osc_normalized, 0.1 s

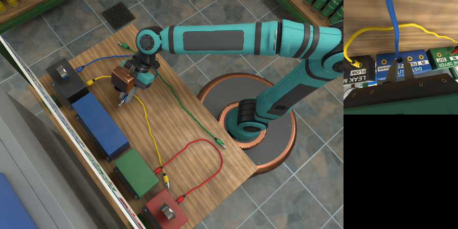R 479 -392 82, 69 9 -72, -11 99 2, 15. Camera 694 -75 990, -29 -16 -94, -67 74 8

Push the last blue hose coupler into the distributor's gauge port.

[0.028, -0.063, -0.050, 0.005, 0.000, -0.081, 1.00]
